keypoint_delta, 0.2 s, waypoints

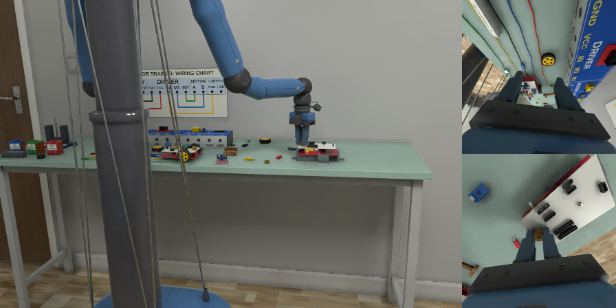R 277 399 1743, 0 100 0, 73 0 -68, 19. L -436 316 1961, 42 89 -18, 55 -9 83, 65. Base. Camera 1270, -1 24 97, 100 3 0

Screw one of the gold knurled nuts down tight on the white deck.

R500499500505501495495501504 L500500500 B500500500
